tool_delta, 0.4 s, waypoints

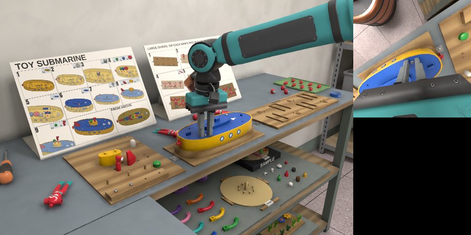R 82 392 853, 0 100 0, -93 0 -36, 16. Base. Camera 460, 0 38 93, 100 1 0

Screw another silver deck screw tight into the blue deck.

R500500500500500504484 B500500500
